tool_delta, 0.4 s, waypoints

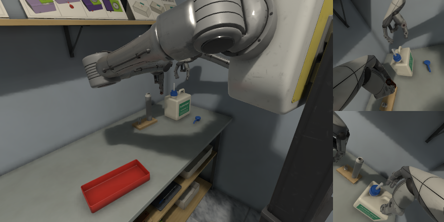R 103 323 1168, 0 100 0, -78 0 63, 58, tips 13 14 134, 26 88 135, 7 88 135, -11 44 71. L -29 346 1008, 9 100 0, -5 1 -100, 7, tips 16 -34 134, 17 -66 135, 7 -49 69, -11 -46 61. Base. Camera 629, 0 44 90, 100 0 0

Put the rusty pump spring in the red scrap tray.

R520548504500500491499t500500500i500500500m500500500r500500500 L462592526496502523493t500494498i501507498m500500500r500500501 B499500500
